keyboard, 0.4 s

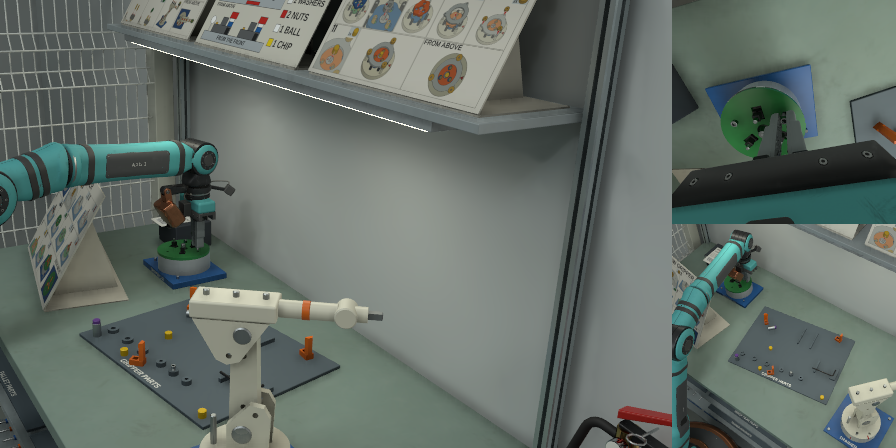R -323 704 1847, 0 100 -1, 59 0 -81, 9. Base. Camera 797, 1 33 94, 100 -4 0

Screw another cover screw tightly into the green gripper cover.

> f11 x8
